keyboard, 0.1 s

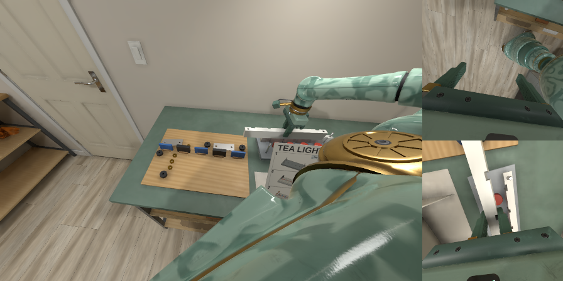R 334 453 449, -1 100 1, 4 -1 100, 22. L -417 268 -9, 0 100 0, 99 0 -13, 110. Base. Head -37 49. Camera 1465, 0 75 66, 100 0 0

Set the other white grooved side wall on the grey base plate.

R> d23 f1 s7 x22
